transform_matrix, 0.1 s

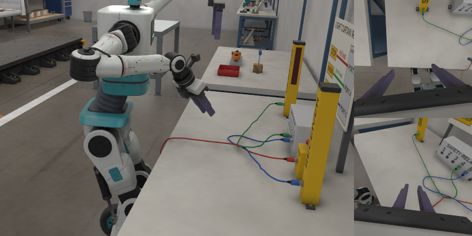R 373 -289 102, 51 39 -76, 61 -79 1, 32. L 423 122 327, 0 0 -100, 0 -100 0, 128. Base. Camera 239 -1685 573, 1 94 -34, 100 0 5
right matrix: 0.600 0.613 0.514 0.373 0.470 -0.790 0.393 -0.289 0.647 0.005 -0.763 0.102; gripper: 0.032
left matrix: 1.000 0.000 0.000 0.423 0.000 -1.000 -0.001 0.122 0.000 0.001 -1.000 0.327; gripper: 0.128
base: 0.000 0.000 0.000

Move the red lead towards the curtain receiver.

right matrix: 0.544 0.705 0.455 0.321 0.540 -0.710 0.453 -0.320 0.642 -0.001 -0.767 0.093
left matrix: 1.000 0.000 0.001 0.423 0.000 -1.000 0.000 0.122 0.001 0.000 -1.000 0.327
